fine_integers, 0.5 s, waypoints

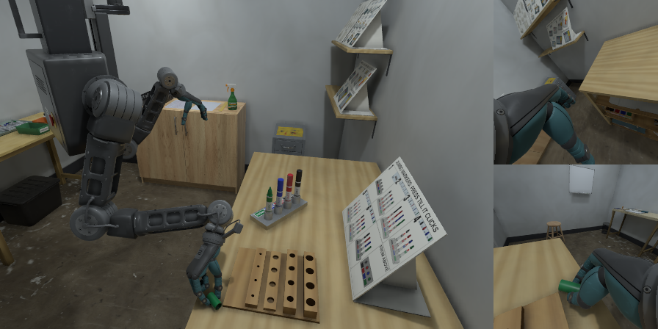R 88 -582 16, -2 -49 -87, -100 5 0, 8, tips 15 30 124, 15 61 125, 6 44 69, -10 40 60. L 454 70 270, 0 0 -100, -100 0 0, 96, tips 15 12 123, 21 -106 124, 4 -106 125, -13 -107 122. Camera -189 -1026 669, 59 67 -44, 76 -65 2
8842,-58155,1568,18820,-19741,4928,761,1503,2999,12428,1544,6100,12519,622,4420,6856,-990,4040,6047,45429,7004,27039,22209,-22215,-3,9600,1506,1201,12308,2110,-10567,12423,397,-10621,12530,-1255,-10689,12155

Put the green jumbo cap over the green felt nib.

9703,-57898,5390,19740,-19387,4643,0,1617,4449,11947,1737,4737,12040,627,4430,6371,-991,4157,5664,45429,7003,27043,22224,-22200,-1,9600,1506,1201,12308,2110,-10567,12423,397,-10620,12530,-1255,-10689,12155
